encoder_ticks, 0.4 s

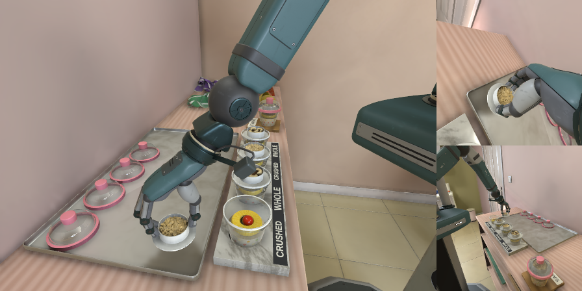R joints -85 43 105 -5 0, 93 590 66, 0 0 -100, 8 100 0, 48, tips 15 14 124, 21 77 125, 4 77 125. Torso joints 699. Base. Camera -215 596 375, 85 -25 -46, -30 -95 -2
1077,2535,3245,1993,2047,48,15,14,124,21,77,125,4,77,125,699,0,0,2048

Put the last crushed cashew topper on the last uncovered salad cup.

1076,2495,3269,2009,2048,33,15,26,123,21,70,124,4,73,124,699,0,0,2048
